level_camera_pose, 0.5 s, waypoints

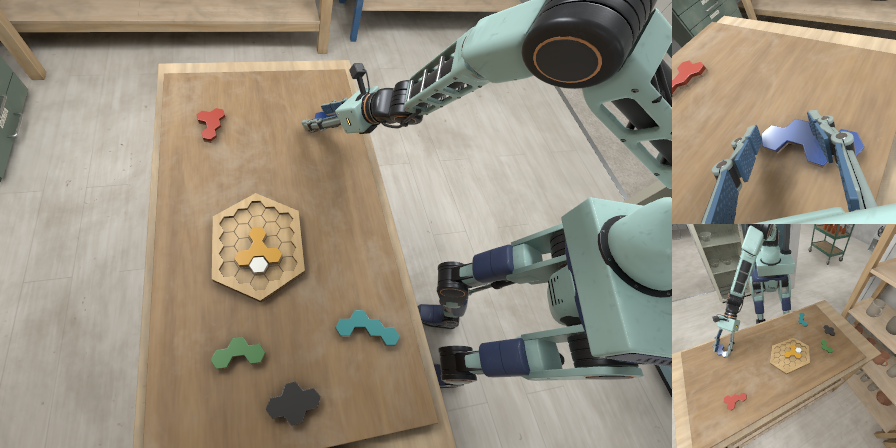R 35 669 650, -58 67 46, 62 0 78, 66. Base. Camera 719, 10 88 46, 99 -12 0
R509667413442567546562500578066 B500500500

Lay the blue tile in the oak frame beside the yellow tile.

R509666412442567546562500578055
